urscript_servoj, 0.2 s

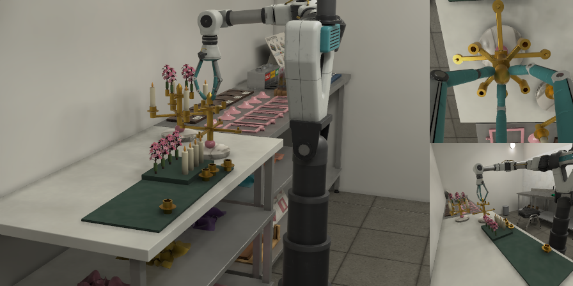R joints 105 69 -112 73 -83 85 -147, 536 -510 230, 0 0 -100, 86 -50 0, 23, tips 0 -18 199, 17 10 199, -14 8 199. Torso joints 485. Base. Camera -466 1800 728, 38 -89 -26, -92 -39 0
servoj([1.8378, 1.2113, -1.9501, 1.2767, -1.4505, 1.4757, -2.5734])
rq_move(222)
set_thumb([0.000, -0.018, 0.199])
set_index([0.017, 0.010, 0.199])
set_middle([-0.014, 0.008, 0.199])
set_torso([0.485])
set_base([0.000, 0.000, 0.0000])

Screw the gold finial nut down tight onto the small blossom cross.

servoj([1.8236, 1.2116, -1.9513, 1.2775, -1.4510, 1.4593, -2.5721])
rq_move(244)
set_thumb([0.000, -0.010, 0.197])
set_index([0.008, 0.005, 0.196])
set_middle([-0.005, 0.002, 0.196])
